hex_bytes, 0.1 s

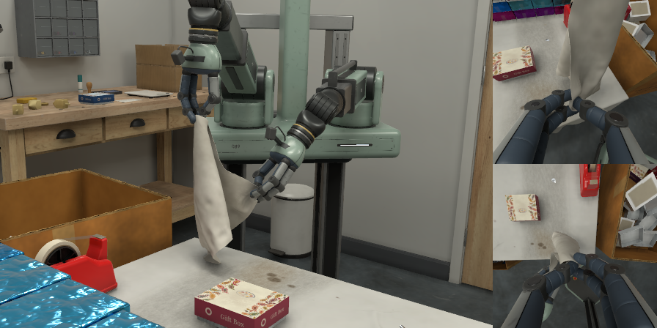R -95 185 1207, -5 100 -6, -82 0 57, 0, tips 0 -4 145, 12 6 147, -12 2 146. L 31 359 1231, -59 72 -36, -52 1 86, 0, tips 0 3 143, 12 -5 146, -12 0 144. Camera 1259, 0 23 97, 100 -2 0

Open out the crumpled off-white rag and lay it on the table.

87B85180D7FD7EB877FFF80080080080080080080080080087C84178C805750805FFF800800800800800800800800800
